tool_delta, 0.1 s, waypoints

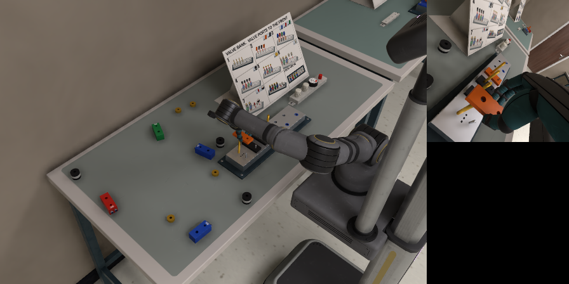R 107 1037 1044, 0 100 0, 69 0 72, 24, tips 13 21 104, 20 58 105, 5 58 104. Base. Camera 1173, 0 71 70, 100 0 0

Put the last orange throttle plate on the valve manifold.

R500501510501503498485t502525491i499486496m500487495 B499500500
